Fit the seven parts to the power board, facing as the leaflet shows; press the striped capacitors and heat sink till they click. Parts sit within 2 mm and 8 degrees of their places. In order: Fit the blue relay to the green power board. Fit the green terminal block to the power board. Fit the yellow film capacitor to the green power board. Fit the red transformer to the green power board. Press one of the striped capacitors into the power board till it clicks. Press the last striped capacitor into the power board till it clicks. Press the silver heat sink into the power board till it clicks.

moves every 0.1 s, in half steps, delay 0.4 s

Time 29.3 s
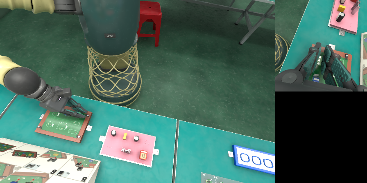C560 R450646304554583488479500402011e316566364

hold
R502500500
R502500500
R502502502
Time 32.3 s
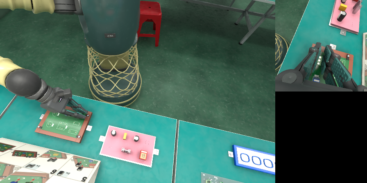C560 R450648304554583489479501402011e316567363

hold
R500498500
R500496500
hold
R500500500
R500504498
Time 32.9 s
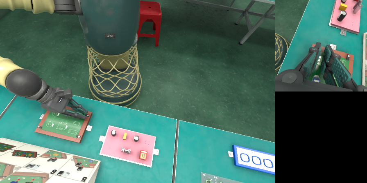C560 R450648304554583489479501402011e316567363

hold
hold
R502502502
R502506502
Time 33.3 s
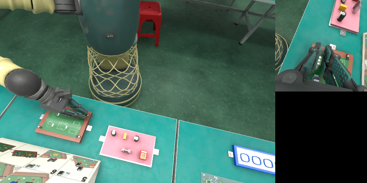C560 R450648304554583489479501402011e316567363

R500510500
R500512500
R502500500
hold
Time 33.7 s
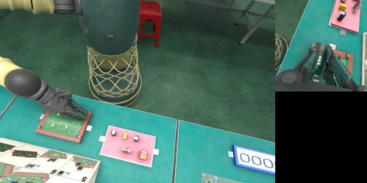C560 R450648304554583489479501402011e316567363

hold
hold
hold
hold
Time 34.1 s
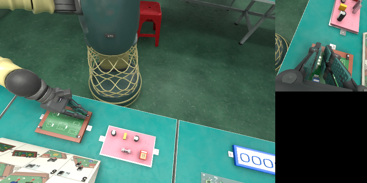C560 R450648304554583489479501402011e316567363

R500500502
R500504502
R500506500
R500506500
R500504500
hold
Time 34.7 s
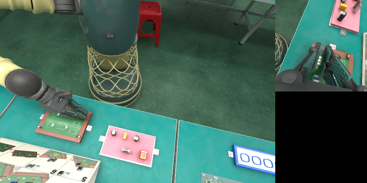C560 R450648304554583489479501402011e316567363

R500504500
R500506500
hold
hold
hold
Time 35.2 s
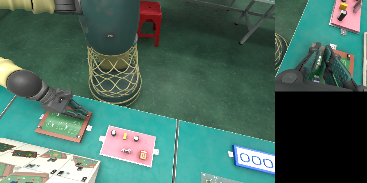C560 R450649304554583489479501402011e316568363

hold
R500504500
R498504500
R500506502
R502506502
hold
R502504500
R504506500
R502506498
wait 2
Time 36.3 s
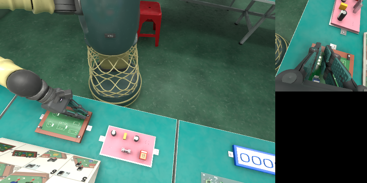C560 R450649304554583489479500402011e316567363

R500504496
R498506496
R498506498
R496506500
hold
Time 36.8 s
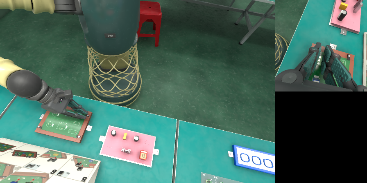C560 R450649304554583489479501402011e316567363

R496506500
R496506502
R496504504
R496506504
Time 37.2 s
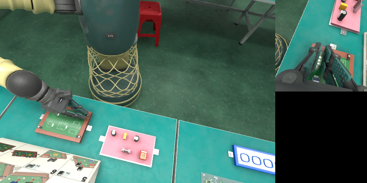C560 R450649304555583489479501402011e316568363

R497506506
R499506506
R502506504
R504506502
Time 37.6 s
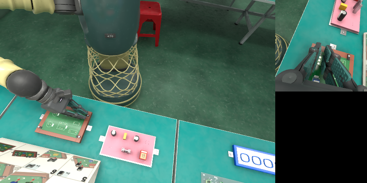C560 R450649304555583489479500402011e315568363

R504506500502498502500
R506506499
hold
R502504498
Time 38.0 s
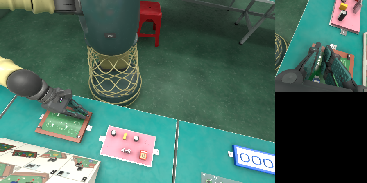C560 R450649304555583489479500402011e316568363

R507504495
R509506493
R507506491
R503506492
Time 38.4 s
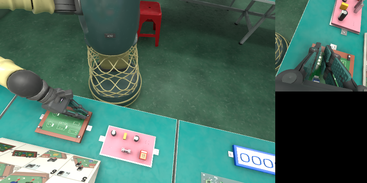C560 R450649304554584490480501402011e317567362

R502500500500500500500
hold
hold
hold
